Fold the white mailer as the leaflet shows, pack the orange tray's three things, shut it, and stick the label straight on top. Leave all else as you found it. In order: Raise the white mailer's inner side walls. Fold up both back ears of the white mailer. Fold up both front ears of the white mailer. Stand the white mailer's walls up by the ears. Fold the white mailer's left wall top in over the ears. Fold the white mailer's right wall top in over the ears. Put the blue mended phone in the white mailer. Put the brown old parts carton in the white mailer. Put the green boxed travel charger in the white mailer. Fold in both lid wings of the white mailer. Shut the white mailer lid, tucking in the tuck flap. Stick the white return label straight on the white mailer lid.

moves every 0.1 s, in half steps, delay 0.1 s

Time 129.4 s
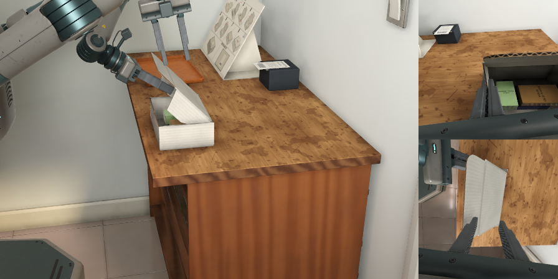C524 R471609628517598504597483519049e423558551 L465641662581555519528493404002e420563723

R461540494500498500500
R465548494e499514477
R473552496
R483556496
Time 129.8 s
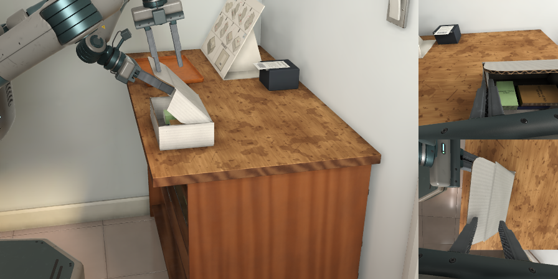C524 R466615628517598504596482520049e422559547 L465642662582554519528492404002e421563722

hold
R494510499
R494484499499500498500
R494470499501500494500
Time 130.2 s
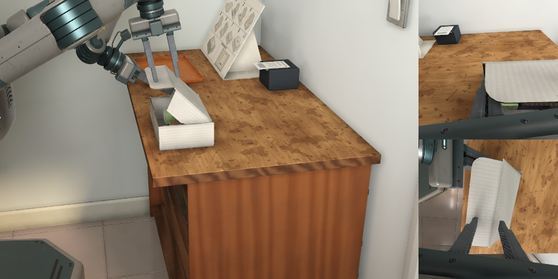C524 R465620627517598504596482520049e423561546 L465642662582554519528492404002e420563723

R494472499500500493500
R494480499501500494500
hold
hold
